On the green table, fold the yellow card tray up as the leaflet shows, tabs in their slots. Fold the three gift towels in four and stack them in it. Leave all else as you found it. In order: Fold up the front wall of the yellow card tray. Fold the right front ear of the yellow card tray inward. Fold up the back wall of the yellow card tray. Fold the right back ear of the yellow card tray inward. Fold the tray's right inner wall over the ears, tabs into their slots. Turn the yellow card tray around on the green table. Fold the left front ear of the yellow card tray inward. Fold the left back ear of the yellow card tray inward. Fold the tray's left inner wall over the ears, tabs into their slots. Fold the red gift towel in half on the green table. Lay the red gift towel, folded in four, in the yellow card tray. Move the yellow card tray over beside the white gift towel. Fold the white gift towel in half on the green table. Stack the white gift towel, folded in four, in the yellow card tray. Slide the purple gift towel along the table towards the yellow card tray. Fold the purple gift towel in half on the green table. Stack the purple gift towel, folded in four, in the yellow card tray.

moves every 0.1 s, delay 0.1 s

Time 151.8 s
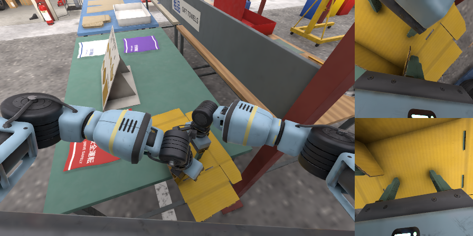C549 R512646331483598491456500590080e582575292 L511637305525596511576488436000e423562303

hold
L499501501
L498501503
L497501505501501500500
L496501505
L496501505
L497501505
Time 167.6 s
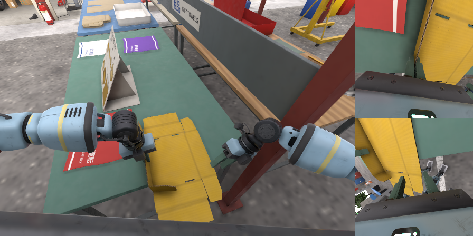C549 R535637312443581485578559520046e619578266 L470639318514599503596486525003e392563291

hold
hold
hold
L500501500500501500540
L500501500500501500540
L500500500500500500540
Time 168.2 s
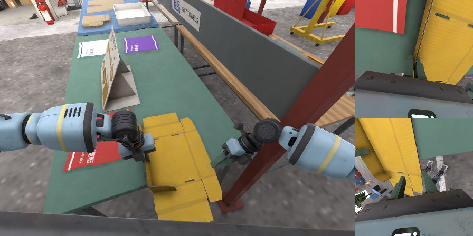C549 R535637311443581485578559520044e619578266 L470639318514599503596486524012e392563291

hold
hold
hold
hold
hold
R501501500 L499492500
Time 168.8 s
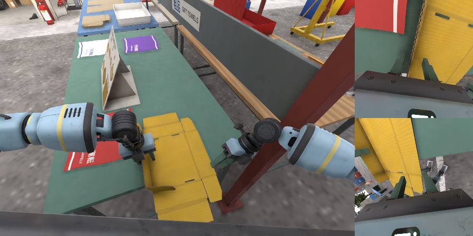C549 R535637311443581485578559520044e619578266 L470639318514599503596486525045e392563291

R501502501 L497476500
R501503501 L496469499500501500503e492481500
R500503501 L497474499501504500500
R500503501 L499483500501508500504
R500503501 L502490501501511500500
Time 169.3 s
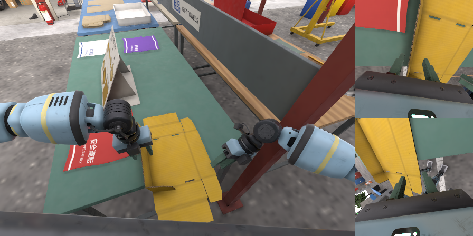C549 R535638312443581485578559520044e619579266 L468627318514599504597485520052e389557291

R501503501 L505495502502513500504
R501503501 L507497503503513500500
R501503501 L508498503502513500504
R500503501 L508498503502513500500
R500503501 L509498503502513500504
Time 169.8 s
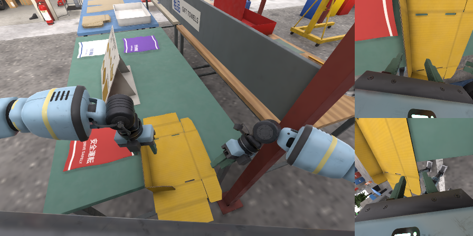C549 R535640312443581485578559520044e618579266 L471625319515599504599485496060e391555292

R500503500 L509499503502513500500
R500503500 L509500504503513500504
R500503501 L510500503503513499500
R500503501 L510500503502513500503
R500503500 L509500504503512500500
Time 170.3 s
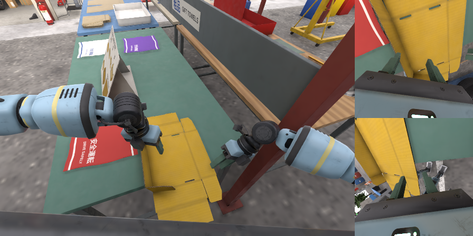C549 R535642313443581485578559520044e618580266 L476624321516599505595486471071e395555294

R500503500 L509500504503512500500
R500503500 L509501504504512500500
R500503501 L510502505504513500503
R499503501500499500500 L511504505504513501500
R499503500 L511505505504512501500
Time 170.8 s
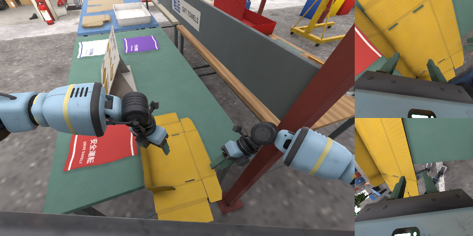C549 R535643313443581485578559520044e617581266 L482625323517598507585489448074e399555297

R499502499 L511505505504512500500
R499502500 L510506505504512500503
R499503500 L510508505504513500500e510499504
R499503500 L509509504504513501500e509500504
R499503500 L508509504504512501500
